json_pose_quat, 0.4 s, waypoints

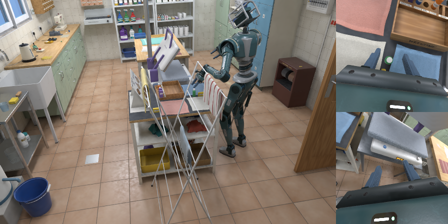R 451 -129 226, 65 50 -58, 76 -31 58, 60. L 268 442 121, 38 49 -78, 80 -60 1, 61. Base. Camera -1061 2100 1134, 61 -59 -52, -72 -70 -4
{"right": {"position": [0.451, -0.129, 0.226], "rotation": [0.028, 0.667, 0.586, 0.460], "gripper": 0.060}, "left": {"position": [0.268, 0.442, 0.121], "rotation": [0.144, -0.843, -0.426, -0.295], "gripper": 0.061}, "base": [0.000, 0.000, 0.000]}

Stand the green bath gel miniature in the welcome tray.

{"left": {"position": [0.264, 0.439, 0.100], "rotation": [0.142, -0.843, -0.426, -0.294], "gripper": 0.040}}
